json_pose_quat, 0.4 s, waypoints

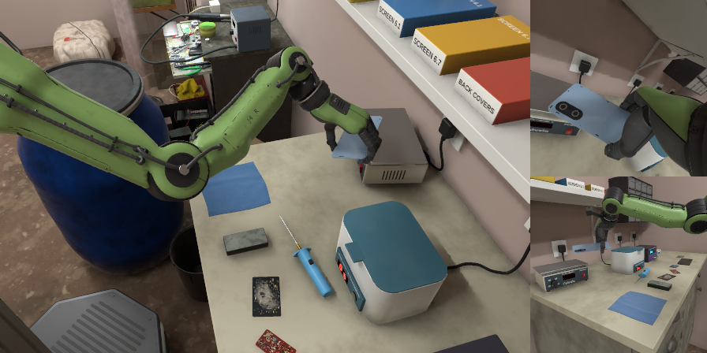R 504 -610 159, 9 -18 -98, 12 -98 19, 57, tips 16 10 124, 21 85 125, 4 78 124, -13 83 122. Camera -139 -774 728, 61 35 -71, 50 -87 0
{"arm": {"position": [0.504, -0.610, 0.159], "rotation": [0.091, 0.993, 0.062, 0.037], "gripper": 0.057, "thumb": [0.016, 0.010, 0.124], "index": [0.021, 0.085, 0.125], "middle": [0.004, 0.078, 0.124], "ring": [-0.013, 0.083, 0.122]}}

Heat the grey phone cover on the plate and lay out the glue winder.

{"arm": {"position": [0.508, -0.611, 0.119], "rotation": [0.088, 0.994, 0.061, 0.037], "gripper": 0.042, "thumb": [0.017, 0.028, 0.122], "index": [0.020, 0.072, 0.125], "middle": [0.004, 0.077, 0.124], "ring": [-0.013, 0.081, 0.122]}}
